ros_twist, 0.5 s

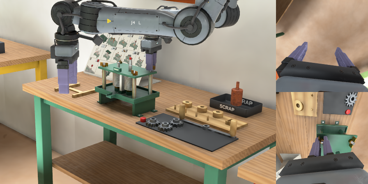R 328 -510 193, 0 0 -100, 44 90 0, 14. L 536 139 293, 0 0 -100, 0 100 0, 94. Camera 230 1414 673, 8 -95 -29, -100 -9 2

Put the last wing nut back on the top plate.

right_twist: {linear: {x: -0.001, y: 0.000, z: 0.000}, angular: {x: 0.01, y: 0.00, z: 0.00}}
right_gripper: {position: 0.046}
left_twist: {linear: {x: 0.000, y: 0.000, z: 0.000}, angular: {x: 0.00, y: 0.00, z: 0.00}}
left_gripper: {position: 0.094}
